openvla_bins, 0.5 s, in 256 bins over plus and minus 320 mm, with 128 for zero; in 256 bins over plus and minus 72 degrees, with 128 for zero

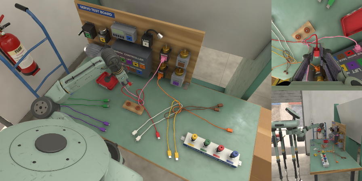R -54 -38 1058, 25 46 85, -47 -71 52, 17. Base. Camera 1008, -6 -56 -83

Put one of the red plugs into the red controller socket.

110 110 167 126 100 85 0 128 128 128
